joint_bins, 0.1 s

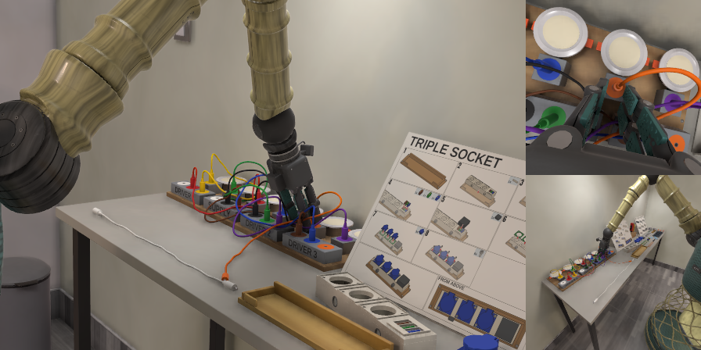R joints 139 21 0 107 -74 -24 86, 782 -423 900, 32 -24 -92, -58 -82 1, 27. Torso joints 599. Camera -924 -935 1422, 91 33 -24, 35 -94 4

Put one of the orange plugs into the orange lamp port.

130 129 128 128 129 127 126 63 128
